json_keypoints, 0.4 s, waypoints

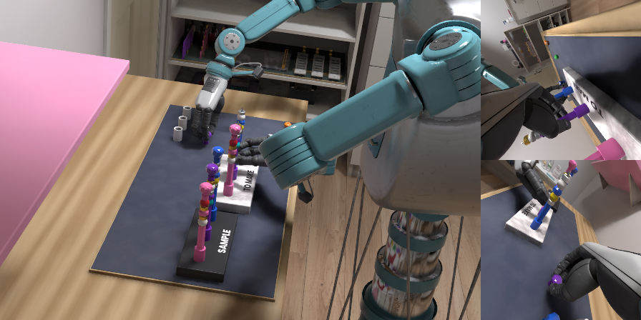R 505 -215 40, 0 0 -100, 35 94 0, 17, tips 15 29 124, 21 61 125, 4 61 126. L 415 -35 84, 93 0 -38, 0 100 0, 5, tips 15 -37 124, 19 -57 125, 4 -57 125. Base. Camera 305 1497 939, 6 -87 -49, -99 -12 10
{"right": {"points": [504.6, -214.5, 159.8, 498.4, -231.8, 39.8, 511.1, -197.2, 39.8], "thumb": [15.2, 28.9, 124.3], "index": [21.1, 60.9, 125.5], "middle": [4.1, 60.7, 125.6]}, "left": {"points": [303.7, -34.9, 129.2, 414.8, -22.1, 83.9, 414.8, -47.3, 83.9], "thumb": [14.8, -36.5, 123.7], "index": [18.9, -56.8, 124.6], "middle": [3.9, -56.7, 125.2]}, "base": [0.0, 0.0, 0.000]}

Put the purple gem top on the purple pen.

{"right": {"points": [503.3, -211.9, 179.7, 500.1, -222.5, 59.7, 506.6, -201.3, 59.7], "thumb": [16.2, 34.9, 123.3], "index": [21.3, 56.6, 124.2], "middle": [4.3, 58.8, 125.1]}, "left": {"points": [302.7, -34.6, 132.1, 413.8, -24.5, 86.9, 413.9, -44.5, 86.9], "thumb": [19.2, -69.1, 106.9], "index": [19.9, -35.2, 114.1], "middle": [4.7, -44.2, 119.1]}, "base": [-0.1, 0.1, 0.000]}
